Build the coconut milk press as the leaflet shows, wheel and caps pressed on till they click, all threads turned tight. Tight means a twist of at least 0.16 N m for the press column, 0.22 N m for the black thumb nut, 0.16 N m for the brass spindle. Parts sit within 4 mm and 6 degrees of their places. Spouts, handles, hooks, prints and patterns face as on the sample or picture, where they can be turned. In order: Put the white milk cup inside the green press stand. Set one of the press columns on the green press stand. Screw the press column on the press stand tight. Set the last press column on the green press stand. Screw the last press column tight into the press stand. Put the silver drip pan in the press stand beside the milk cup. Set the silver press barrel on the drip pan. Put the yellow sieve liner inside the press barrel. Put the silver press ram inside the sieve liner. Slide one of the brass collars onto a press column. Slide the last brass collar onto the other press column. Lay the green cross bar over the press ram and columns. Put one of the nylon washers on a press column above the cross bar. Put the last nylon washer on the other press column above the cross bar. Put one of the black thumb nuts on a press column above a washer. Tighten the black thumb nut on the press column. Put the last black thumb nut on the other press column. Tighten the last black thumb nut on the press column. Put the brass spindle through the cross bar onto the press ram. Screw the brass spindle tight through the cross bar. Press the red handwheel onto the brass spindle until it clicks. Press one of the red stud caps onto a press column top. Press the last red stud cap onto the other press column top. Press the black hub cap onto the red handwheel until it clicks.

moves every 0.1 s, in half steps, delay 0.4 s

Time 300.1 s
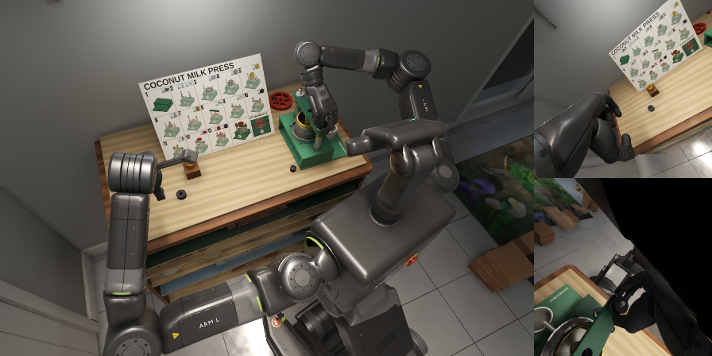C556 R545690433500600500549500413029t515524625i524568626m506568626r490540566l479539560e605652448 L436663355500600500541500409021t517478607i517428608m506457574r490460566l478461560e442663272

R501498503502600501500t502523493i498491496m500489495r500500497l501500497
R502498501499600502500t502520495m500490496e592498483
R502498501499600502500t502521494i498489497m499488496r500500497l501501497
R502498501499600502500t502520494r500500497
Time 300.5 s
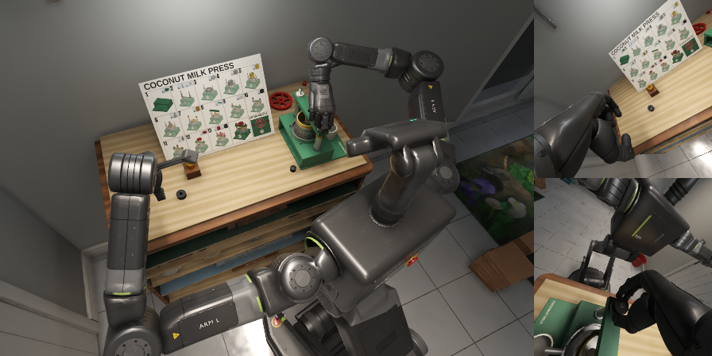C556 R546690432501600500505500400027t514524625i524565626m506567626r490540566l479539560e613652448 L437663355500600500541500409021t517478607i517428608m506457574r490460566l478461560e442663272

R502498501502600501500l500500498e579496470
R502498501502598501500m500488495r500500497l500500498
R502498501500596500500e554482469
R502498501500594500500r500501497l500501498e539468470
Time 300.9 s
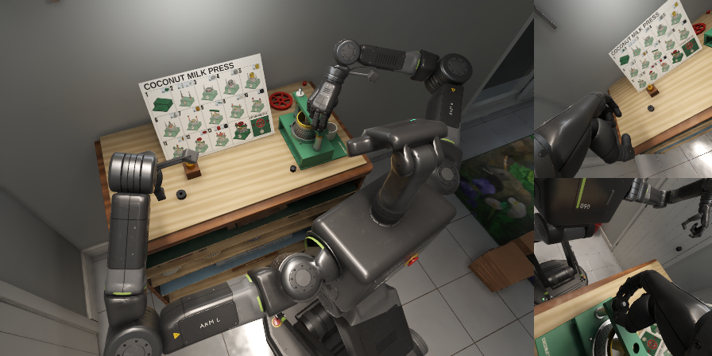C556 R546690432501600500429500429024t515527624i524565625m506567626r490540561l479540556e636652443 L437663355500600500541500409021t517478607i517428608m506457574r490460566l478461560e442663272

R502498501500590500500
R503498502500588500500
R504498500500586500500t501520494r499501499l500501498e485452486
R503498499501588498500
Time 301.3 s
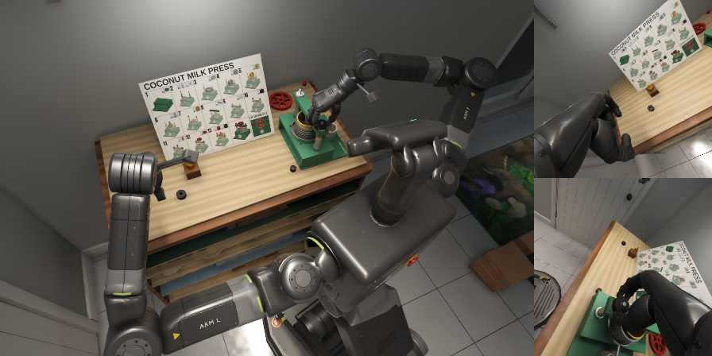C556 R546690432501600500401501485024t515527624i524565626m506567626r490540559l479540554e645649438 L437663355500600500541500409021t517478607i517428608m506457574r490460566l478461560e442663272

R503498499501592498500
R504498500501598498500r500501499e423422489
R504498500501602498500
R504498500502602497500e392422477
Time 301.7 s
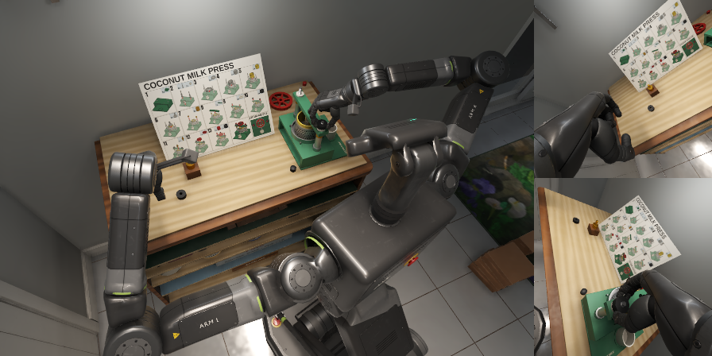C556 R545690432500600499416500555024t514527624i524565626m506567626r490541557l478541551e645638433 L437663356500600500541500409021t517478607i517428608m506457574r490460566l478461560e442663272

R504498500500600496500
R504498500499600497500e393446473
R505498499501590498500
R505498499501576498500
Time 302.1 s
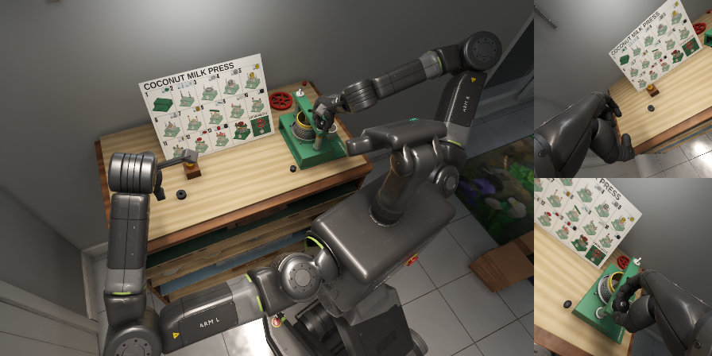C556 R545690432499600499465500594024t514527624i524565626m506567626r490542556l478542551e632626432 L436663356500600500541500409021t517478607i517428608m506457574r490460566l478461560e442663272

R505498499499548497500
hold
hold
R505498499499496497500t501516495i499491497m500490496r500501500
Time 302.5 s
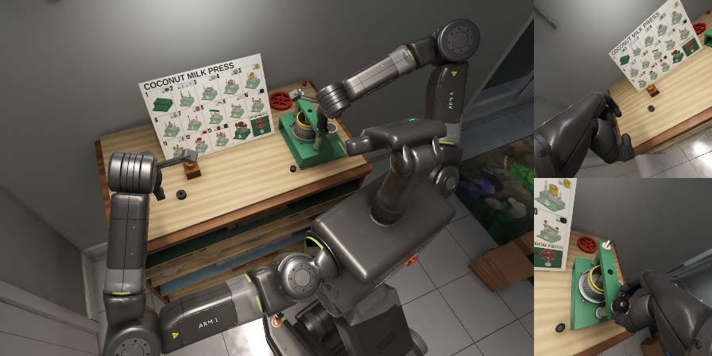C556 R545690433499600500539500592024t514527624i524565626m506567626r490542556l478542551e608614426 L436663356500600500541500409021t517478607i517428608m506457574r490460566l478461560e442663272

R504498498499490497500t500506499i500497499m500496499
R504498498500476500500t499500500i500501500m500501500r500499500
R504498498500458500500t499499500i499501500m500502500r500499500
R505498499498432499500t499498500i499502500m500502500e563518512
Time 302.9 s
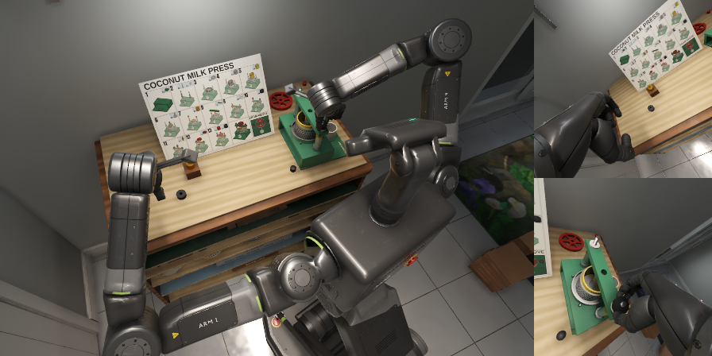C556 R545690433500600500545500589024t515527624i524565626m506567625r490542556l478542551e606614426 L436663356500600500541500409021t517478607i517428608m506457574r490460566l478461560e442663272

R504498500498410499500t499498500i500502500m500502500
R504498500500400500500t499496500i500503500m500504500
R504500500500400500500t500497500i500503500e603560522
R503500499500400500500m500502500
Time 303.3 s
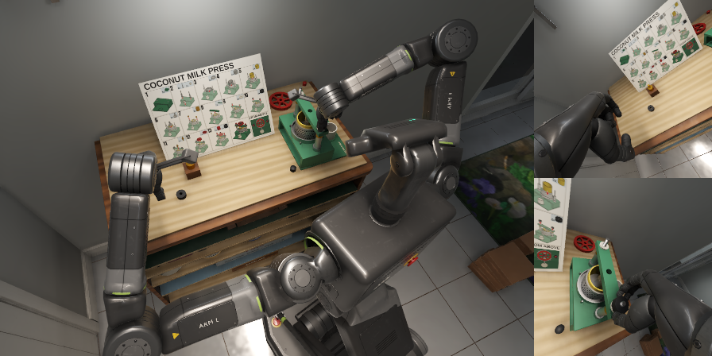C556 R545690432500600500516500599029t515525624i524568626m506569626r490542556l478542551e614616428 L436663355500600500541500409021t517478607i517428608m506457574r490460566l478461560e442663272

R502498501499400502500
R501500503499406502500m500499500r500498503l500499501e575574508
R502500504500410500500r500499506l501498505
R501498503500410500500t501500500r500499505l500498504
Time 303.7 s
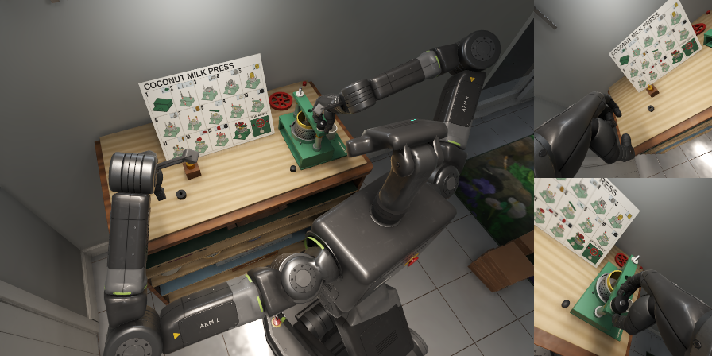C556 R546690432501600500452501588036t514522624i524571626m506573626r490542556l478542551e630625432 L437663355500600500541500409021t517478607i517428608m506457574r490460566l478461560e442663272

R501498503499412502500r500500503e514566520
R501500503499410502500r500500502l501499503e491572530
R502502504500404500500r500500502l501499503
R501500503502400501500r500500502
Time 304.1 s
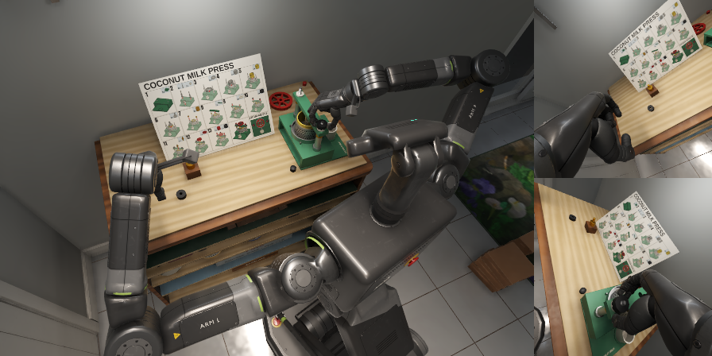C556 R546690432501600500404501529036t514521624i524572626m506572626r490540561l479540555e647643434 L437663355500600500541500409021t517478607i517428608m506457574r490460566l478461560e442663272

R499498502502400501500r500500502l500500502
R500500500500400500500r500500502
R500500500500398500500r500500502
R500500500500400500500l500501501e416502524
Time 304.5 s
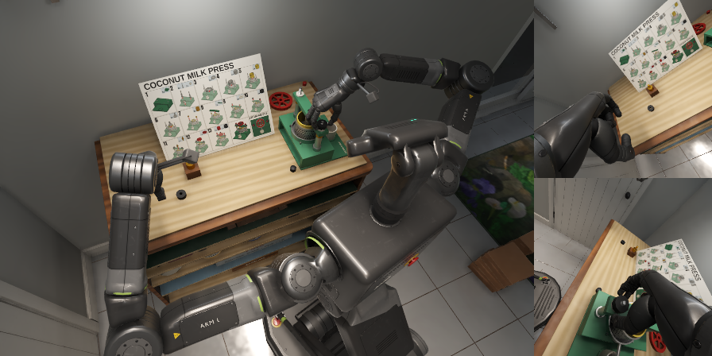C556 R546690433501600500405501469036t515521624i524572626m506572626r490540563l479538557e645653439 L437663356500600500541500409021t517478607i517428608m506457574r490460566l478461560e442663272

R500500500500400500500
R500498500500400500500e409488511
R500500500500400500500e411484505
R500498500502408501500
